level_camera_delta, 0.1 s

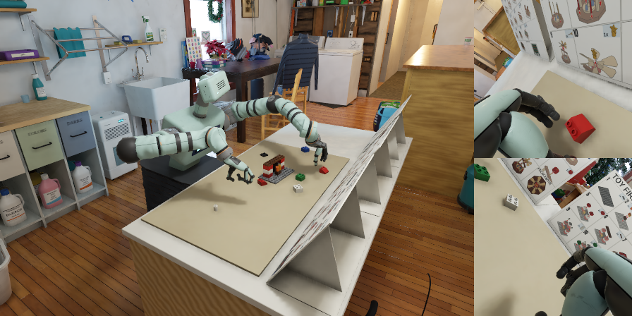R 0 557 993, 0 100 0, 92 0 -39, 31, tips 13 9 91, 13 70 92, 5 36 62. L 363 590 1242, 0 100 0, -70 0 -72, 47, tips 12 -10 104, 20 -69 105, 6 -69 105. Base. Camera 1459, -1 41 91, 100 2 0

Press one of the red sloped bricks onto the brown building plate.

R500500500500500500501t500500500i500500500m500500500 L515515505500500500501t500500500i500500500m500499499 B500500500
